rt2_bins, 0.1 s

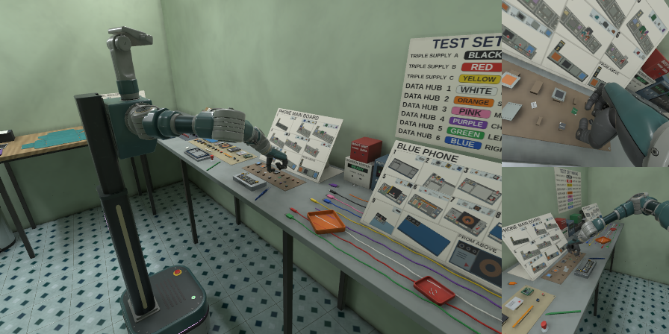R 561 -288 41, 5 2 -100, 97 -22 4, 8, tips 17 30 106, 18 63 107, 6 43 74, -10 40 66, -21 39 60. Base. Camera -192 -1189 565, 51 76 -39, 82 -58 -5

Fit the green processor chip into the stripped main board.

0 131 128 123 128 128 128 237 128 125 130 128 131 130 128 128 129 128 128 129 128 128 128 128 128 128
